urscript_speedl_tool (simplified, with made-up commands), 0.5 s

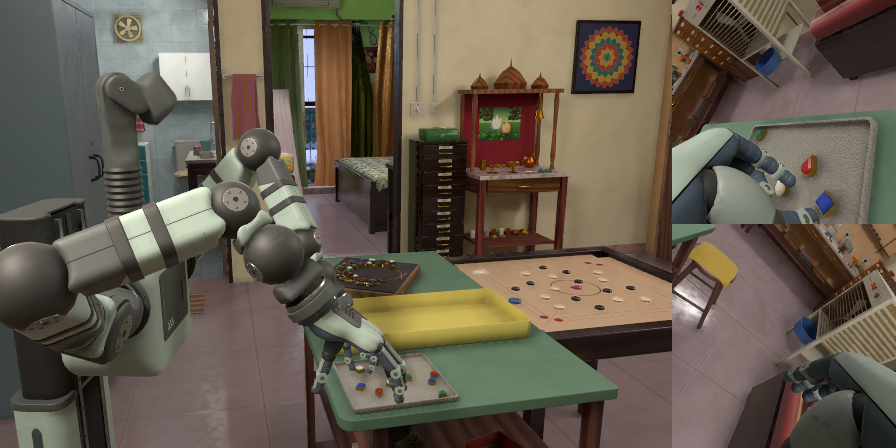R 22 361 655, 0 100 1, 100 0 -4, 81, tips 13 -10 103, 18 89 104, 3 90 105, -11 90 102. L 44 542 1064, 0 100 -2, -92 1 40, 13, tips 13 -21 105, 13 -57 106, 5 -37 62, -9 -34 55. Base. Camera 595, 0 23 97, 100 1 0

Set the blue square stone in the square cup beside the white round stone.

right: speedl(in_tool([0.000, 0.000, 0.000, 0.00, 0.00, 0.00]), a=5)
right: rq_move(0)
right: set_thumb([0.000, 0.000, 0.000])
right: set_index([0.000, 0.000, 0.000])
right: set_middle([0.000, 0.000, 0.000])
right: set_ring([0.000, 0.000, 0.000])
left: speedl(in_tool([0.002, 0.001, 0.034, 0.00, 0.00, 0.00]), a=5)
left: rq_move(215)
left: set_thumb([0.000, 0.000, 0.000])
left: set_index([0.000, 0.000, 0.000])
left: set_middle([0.000, 0.000, 0.000])
left: set_ring([0.000, 0.000, 0.000])
set_base([0.000, 0.000, 0.000])
